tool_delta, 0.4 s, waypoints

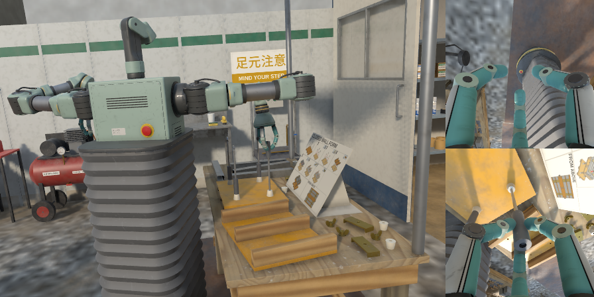R 175 315 1450, 9 99 -13, 58 -16 -80, 16, tips 0 -15 145, 13 8 146, -15 8 146. L -651 222 1631, 0 100 0, 72 0 69, 41, tips 0 28 146, 25 -14 147, -25 -14 147. Base. Camera 537, -1 21 98, 100 7 0

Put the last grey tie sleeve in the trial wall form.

R500485561455501500485t500508497i488495494m513493493 L501500501500500500501t500500500i501500500m500500500 B500500500
